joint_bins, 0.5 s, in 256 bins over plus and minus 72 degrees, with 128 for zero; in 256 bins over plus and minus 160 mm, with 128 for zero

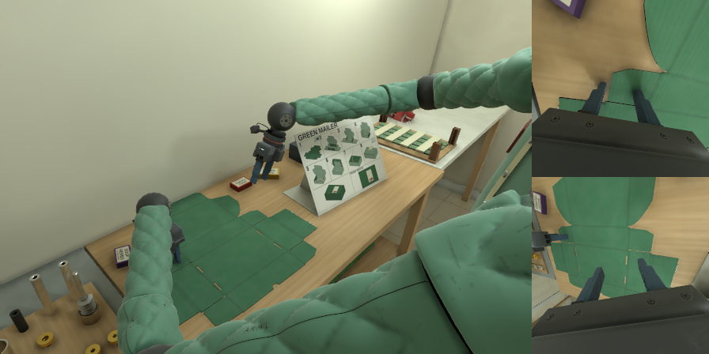R joints 55 53 -71 106 73 -65 47, 751 -227 180, 15 33 -93, 7 -95 -32, 60. L joints 46 23 -60 75 52 -85 30, 841 103 14, -2 -6 -100, -20 -98 6, 50. Torso joints 875. Base. Camera 211 551 770, 47 -71 -53, -83 -56 2

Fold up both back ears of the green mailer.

129 119 120 115 120 111 149 117 128 128 128 128 128 128 128 116 127 128 128 128
